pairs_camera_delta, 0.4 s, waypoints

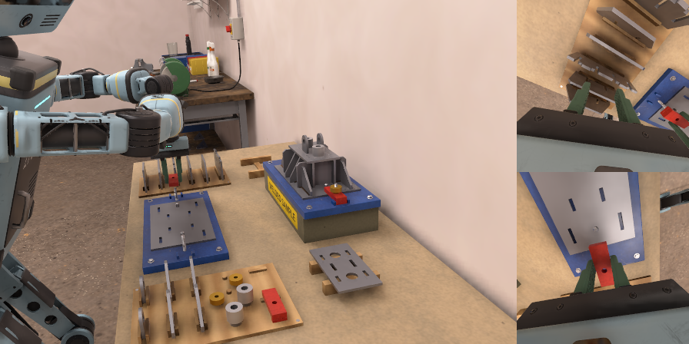R -255 19 1336, 6 94 33, -98 12 -15, 28. L -313 -88 1536, 7 94 33, 48 25 -84, 46. Base. Camera 536, -7 -94 -33

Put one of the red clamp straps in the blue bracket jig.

R: position x=-2 y=+12 z=+10 rotation rx=+0.5 ry=-2.6 rz=-1.0 grip=-28 | L: position x=+0 y=+0 z=+0 | base forward=+0 left=+0 turn_left=+0.0
